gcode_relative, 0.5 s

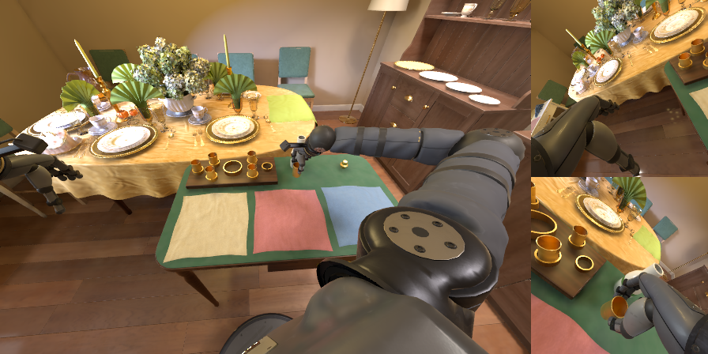R 451 -476 887, 0 0 -100, 87 -49 0, 31, tips 15 23 124, 24 69 125, 6 69 125, -10 41 57, -21 40 51. L 641 160 1023, 0 0 -100, -97 26 0, 96, tips 15 12 123, 21 -106 124, 4 -106 125, -13 -107 122, -28 -104 102. Base. Head -38 45. Camera 114 -50 1357, 56 -43 -71, -61 -79 0

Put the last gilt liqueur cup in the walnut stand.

T1 G91 G1 X45.3 Y21.5 Z50.6 A0.0 B-0.1 C-0.7 S16.4
T1 M100 (ring) -0.4 0.5 -0.9
